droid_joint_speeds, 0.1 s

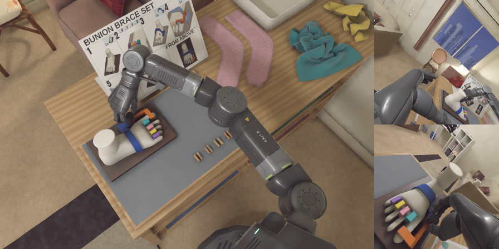R joints 106 31 -76 37 114 -91 -74, 673 -260 78, 0 0 -100, 12 99 0, 21, tips 15 28 124, 24 64 125, 6 64 125, -10 41 64, -21 39 58. L joints 45 63 -3 116 -80 49 -113, 526 227 238, 11 -97 -21, -99 -12 2, 96, tips 15 12 123, 21 -106 124, 4 -106 125, -13 -107 122, -28 -104 102. Torso joints 129. Base. Camera 277 48 1019, 20 -36 -91, -87 -49 0

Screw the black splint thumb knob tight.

[-0.11, 0.55, -0.02, 1.12, -0.25, 0.83, 1.42, 0.94, 0.000, 0.009, -0.002, 0.000, 0.000, 0.000, 0.000, 0.000, 0.000, 0.000, 0.000, -0.017, 0.000, 0.000, 0.000, 0.00, 0.00, 0.00, 0.00, 0.00, 0.00, 0.00, 0.00, 0.000, 0.000, 0.000, 0.000, 0.000, 0.000, 0.000, 0.000, 0.000, 0.000, 0.000, 0.000, 0.000, 0.000, 0.000, 0.000, 0.000, 0.000, 0.00]
